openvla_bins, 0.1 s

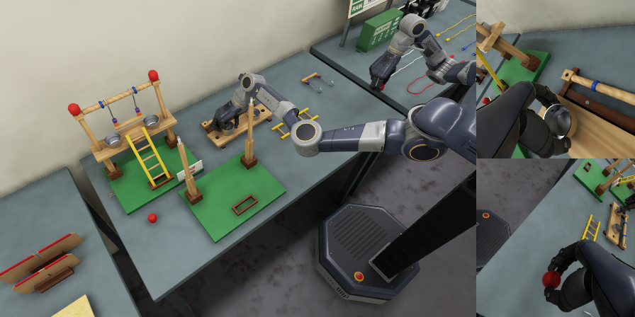R 579 -297 1192, 20 46 87, -78 61 -14, 23, tips 14 27 124, 24 64 125, 6 65 125, -10 43 56, -22 42 51. L -45 -131 1206, 7 63 77, 99 -14 2, 52, tips 15 -12 124, 24 -79 125, 7 -79 125, -10 -42 56, -22 -42 51. Base. Camera 951, -1 -59 -81

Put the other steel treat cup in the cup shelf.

128 128 128 128 128 128 22 128 128 128 128 128 128 128 128 128 128 128 128 128 128 128 128 129 129 127 129 128 98 128 128 128 128 128 128 128 128 128 128 128 128 128 128 128 128 128 128
